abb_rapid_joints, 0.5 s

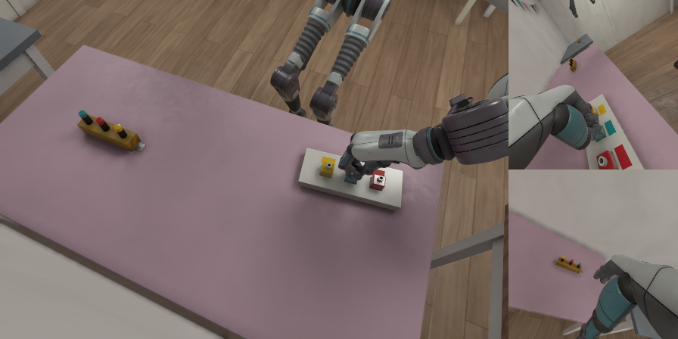R joints 125 71 -58 126 -102 93 -128, 623 -310 290, 0 0 -100, 100 0 0, 119, tips 21 -14 152, 30 130 154, 6 130 155. L joints 98 81 -61 109 113 -65 -47, 631 393 62, 1 -1 -100, -37 93 -1, 0, tips 21 -54 151, 32 -58 151, 8 -58 149. Torso joints 290. Camera 1023 395 648, -37 -29 -88, -60 80 -1
T_ROB_R: MoveAbsJ [125.1,71.2,-58.0,126.4,-101.6,93.5,-128.4], vmax, fine, tool0;
T_ROB_R: g_MoveTo 119.0;
T_ROB_R: Set_thumb [21.3,-13.6,151.9];
T_ROB_R: Set_index [29.9,129.6,153.6];
T_ROB_R: Set_middle [5.7,130.2,154.5];
T_ROB_L: MoveAbsJ [97.7,80.9,-60.9,109.0,112.9,-65.1,-47.1], vmax, fine, tool0;
T_ROB_L: g_MoveTo 0.0;
T_ROB_L: Set_thumb [21.4,-54.0,150.9];
T_ROB_L: Set_index [32.1,-58.5,151.5];
T_ROB_L: Set_middle [8.0,-57.7,149.1];
Set_torso [289.9];

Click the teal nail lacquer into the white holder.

T_ROB_R: MoveAbsJ [125.1,70.9,-58.1,126.2,-101.7,93.6,-128.4], vmax, fine, tool0;
T_ROB_R: Set_thumb [21.2,-13.5,151.9];
T_ROB_L: MoveAbsJ [96.9,80.5,-61.4,108.8,112.3,-64.4,-47.5], vmax, fine, tool0;
T_ROB_L: Set_thumb [25.0,-75.1,141.5];
T_ROB_L: Set_index [30.5,-52.6,148.9];
T_ROB_L: Set_middle [8.0,-54.6,148.1];
